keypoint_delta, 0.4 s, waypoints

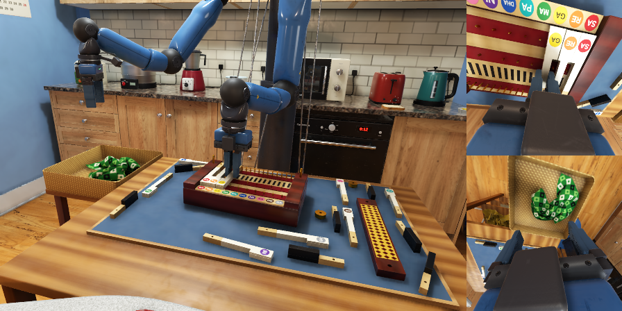R -465 174 1002, 0 100 0, -15 0 99, 94. L 7 322 770, 0 100 0, -94 0 34, 13. Base. Camera 401, 1 33 94, 100 -3 0

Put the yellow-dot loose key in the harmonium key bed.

R500500500 L500501501486500504514500494 B500500500
